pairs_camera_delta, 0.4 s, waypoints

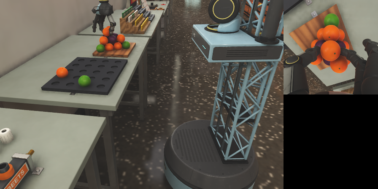R -234 -427 1434, 2 86 51, -77 -31 56, 52, tips 0 -40 176, 30 95 176, 0 36 178, -30 95 176. Camera 1318, -2 -86 -51

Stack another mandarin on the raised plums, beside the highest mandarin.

position x=+0 y=+3 z=+2 rotation rx=+0.0 ry=-0.7 rz=+0.0 grip=+5 thumb thumb_x=+0 thumb_y=-3 thumb_z=+0 index index_x=+0 index_y=+0 index_z=+0 middle middle_x=+0 middle_y=+3 middle_z=+0 ring ring_x=+0 ring_y=+0 ring_z=-1
